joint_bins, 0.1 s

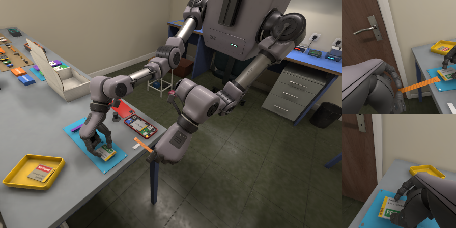R joints 56 -19 36 6 -56 14, 723 30 30, -10 41 -90, 99 11 -6, 16, tips 14 25 124, 22 68 126, 5 44 65, -12 41 58, -27 38 54. L joints 27 -10 101 -9 -85 30, 612 196 91, 16 -34 -93, -91 -41 0, 0, tips 16 -36 108, 22 -57 110, 5 -46 62, -12 -43 56, -28 -41 51. Torso joints 392. Base. Camera 782 421 521, -52 -54 -67, -76 64 8

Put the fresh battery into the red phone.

128 128 130 128 126 128 4 127 127 129 128 129 129 128 128 127 128 129 127 128 128 128 128 128 128 128 128 128 1 128 128 128 128 128 128 128 128 128 128 128 128 128 128 128 128 128 128 128
